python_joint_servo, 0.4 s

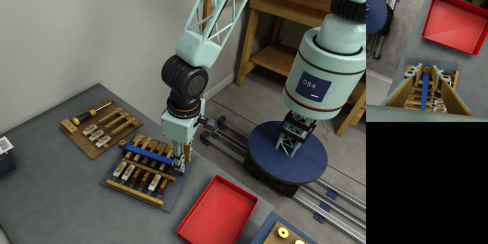R joints 12 51 98 0 31 -118, 832 -166 94, 0 0 -100, 96 28 0, 35. Torso joints 148. Base. Camera 1205 156 785, -53 -46 -72, -66 75 1
arm.servo_j([0.203, 0.890, 1.702, -0.004, 0.545, -2.055])
arm.gripper.move(0.035)
torso.move(0.148)
base.move(0.000, 0.000, 0.000)

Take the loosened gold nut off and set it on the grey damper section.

arm.servo_j([0.202, 0.891, 1.700, -0.009, 0.548, -1.407])
